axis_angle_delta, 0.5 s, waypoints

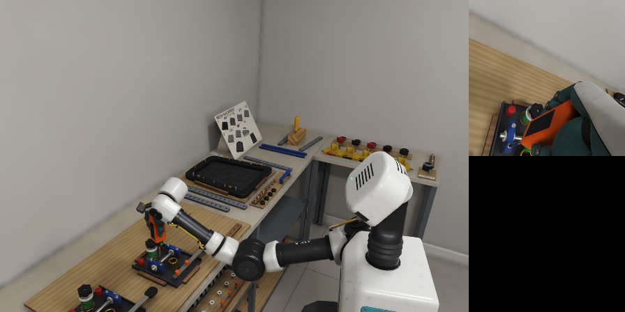R 693 -251 1014, 0 0 -100, 85 -53 0, 36, tips 14 21 124, 20 71 126, 4 72 125, -13 71 121, -27 69 109. Base. Camera 153 659 1773, 25 -87 -42, -96 -29 2

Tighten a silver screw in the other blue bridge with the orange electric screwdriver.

position: -0.1 0.0 -0.7; rotation: -0.17 0.98 0.05 0.4; gripper: 2.0; thumb: 0.2 3.6 -1.3; index: 0.1 -1.9 -0.6; middle: 0.0 -0.9 -0.3; ring: 0.1 -0.8 -0.3; little: 0.0 0.0 0.0
base: 0.0 0.0 0.0
